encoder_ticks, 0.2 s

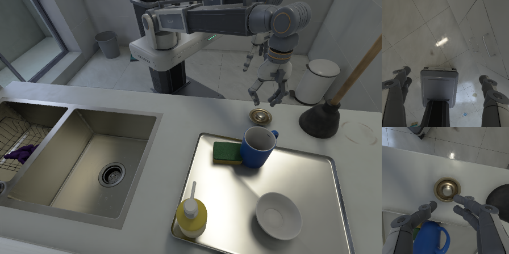R joints 11 106 266 -2 -102 -57, 712 -308 244, 5 -5 -100, 70 71 0, 31, tips 0 -25 146, 12 24 146, -12 23 146. L joints -25 105 137 0 -105 115, 537 -60 205, 0 0 -100, 0 -100 0, 126, tips 0 75 145, 12 -74 147, -12 -74 147. Torso joints 398. Camera 852 -793 679, -45 44 -78, 73 68 -4
2173,3250,266,2020,887,1399,31,0,-25,146,12,24,146,-12,23,146,1760,3246,137,2047,850,3360,126,0,75,145,12,-74,147,-12,-74,147,398

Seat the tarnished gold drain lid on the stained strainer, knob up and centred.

2162,3238,267,2022,899,1409,30,0,-24,145,12,24,146,-12,23,146,1760,3246,137,2048,850,3360,126,0,75,145,12,-74,147,-12,-74,147,398
